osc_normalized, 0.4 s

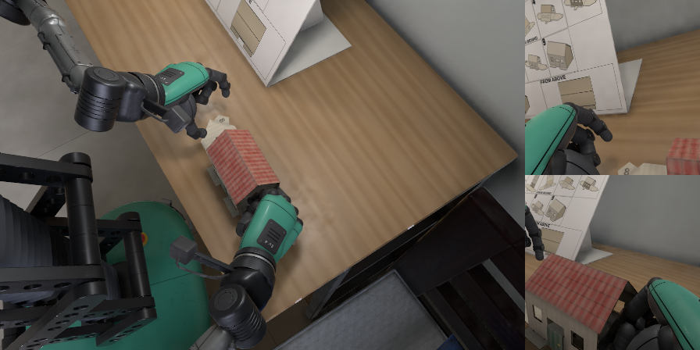R 404 -53 12, -4 64 -76, 82 46 34, 0, tips 21 44 81, 19 40 121, 6 43 74, -10 40 66, -22 39 60. L 374 104 52, 28 -6 -96, -69 -71 -16, 44, tips 16 -7 121, 15 -88 123, 6 -44 74, -10 -40 66, -22 -39 60. Base. Camera 362 -306 659, 9 41 -91, 96 -28 -3

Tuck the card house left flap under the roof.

[0.000, 0.000, 0.000, 0.000, 0.000, 0.000, 1.00, 0.000, 0.000, 0.000, 0.000, 0.000, 0.000, 0.000, 0.000, 0.000, 0.000, 0.000, 0.000, 0.000, 0.000, 0.000, 0.021, 0.016, -0.056, -0.049, 0.078, 0.103, 0.58, 0.008, -0.089, -0.057, 0.009, 0.102, -0.073, 0.000, 0.000, 0.000, 0.000, 0.000, 0.000, 0.000, 0.000, 0.000, 0.000, 0.000, 0.000]
